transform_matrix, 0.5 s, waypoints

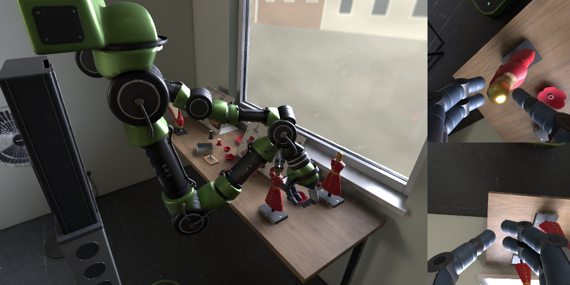R 477 -381 1188, 17 3 -98, -18 98 0, 7, tips 0 -13 145, 12 11 146, -12 11 147. L 671 -100 1079, -22 -22 -95, 67 68 -31, 32, tips 0 25 146, 12 -25 146, -12 -24 146. Base. Camera -54 -763 1737, 45 75 -49, 85 -52 -2
right matrix: -0.969 -0.175 0.172 0.477 -0.173 0.985 0.029 -0.381 -0.174 -0.001 -0.985 1.188; gripper: 0.007; thumb: 0.000 -0.013 0.145; index: 0.012 0.011 0.146; middle: -0.012 0.011 0.147
left matrix: -0.711 0.670 -0.216 0.671 0.703 0.677 -0.218 -0.100 0.000 -0.307 -0.952 1.079; gripper: 0.032; thumb: 0.000 0.025 0.146; index: 0.012 -0.025 0.146; middle: -0.012 -0.024 0.146
base: 0.000 0.000 0.000

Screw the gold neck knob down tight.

right matrix: -0.969 -0.175 0.172 0.477 -0.172 0.985 0.030 -0.382 -0.174 -0.001 -0.985 1.188; index: 0.012 0.012 0.147; middle: -0.012 0.011 0.146
left matrix: -0.900 -0.416 0.132 0.667 -0.436 0.859 -0.269 -0.099 -0.002 -0.300 -0.954 1.079; middle: -0.012 -0.025 0.146
